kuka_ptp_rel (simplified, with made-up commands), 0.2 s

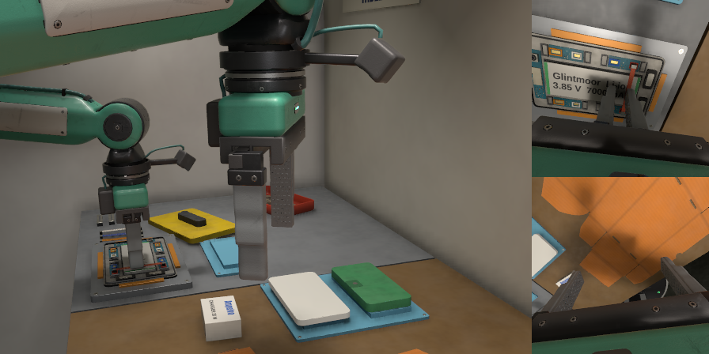R joints 41 10 -63 86 40 -97 60, 529 9 194, 0 0 -100, 0 -100 0, 110. L joints -29 -4 16 111 5 -82 12, 248 326 31, 1 -1 -100, 47 -88 1, 15. Torso joints 824. Base. Camera 622 -423 353, -21 95 -24, 98 21 -3

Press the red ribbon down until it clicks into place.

R: PTP_REL {A1 -0.05, A2 0.10, A3 0.01, A4 0.21, A5 -0.01, A6 -0.04, A7 0.06}
L: PTP_REL {A1 -0.39, A2 -0.01, A3 0.07, A4 1.57, A5 0.11, A6 -1.15, A7 0.02}
L: GRIP(14.4)
